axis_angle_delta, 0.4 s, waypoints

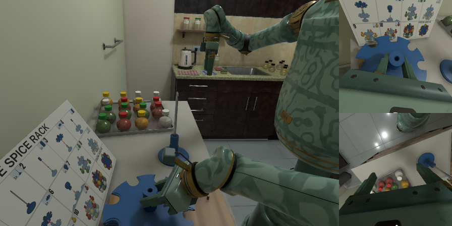R 353 -329 322, 0 0 -100, 0 100 0, 110. L 530 216 125, 74 -22 -64, -29 -96 0, 35. Base. Camera 476 561 510, 4 -90 -42, -100 -7 4

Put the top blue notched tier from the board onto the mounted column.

right position: 0.0 0.0 0.0
left position: 0.0 0.0 3.2; rotation: 0.93 -0.37 -0.06 0.2; gripper: 0.0
